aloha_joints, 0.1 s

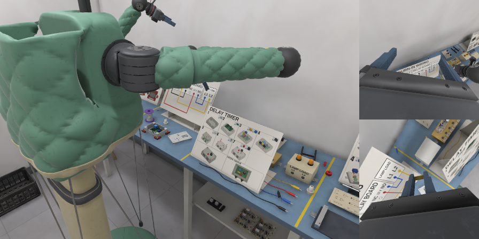R joints 87 34 -97 123 -117 102 132, 662 -80 345, 33 -31 -89, -69 -72 -1, 23. L joints 50 47 -18 128 -118 83 16, 728 245 656, 74 -45 -51, -56 -82 -9, 110. Torso joints 867. Base. Camera -374 -815 840, 65 59 -49, 67 -74 -1
[0.876, 0.815, -0.315, 2.239, -2.051, 1.446, 0.280, 1.00, 1.525, 0.591, -1.691, 2.142, -2.038, 1.784, 2.308, 0.21, 0.867, 0.000, 0.000, 0.000]

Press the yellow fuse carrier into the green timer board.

[0.882, 0.814, -0.317, 2.238, -2.049, 1.449, 0.281, 1.00, 1.548, 0.503, -1.714, 2.162, -2.013, 1.778, 2.343, 0.00, 0.865, 0.000, 0.000, 0.000]
